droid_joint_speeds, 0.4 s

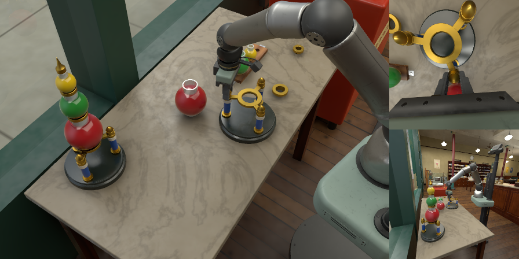R joints -41 37 -36 103 29 49 144, 538 125 136, 0 0 -100, -46 89 0, 24. Torso joints 438. Base. Camera -106 814 1085, 49 -41 -77, -67 -74 -3

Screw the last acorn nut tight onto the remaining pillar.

[0.00, 0.00, 0.00, 0.00, 0.00, 0.00, 0.00, 0.64, 0.000, 0.000, 0.000, 0.000]
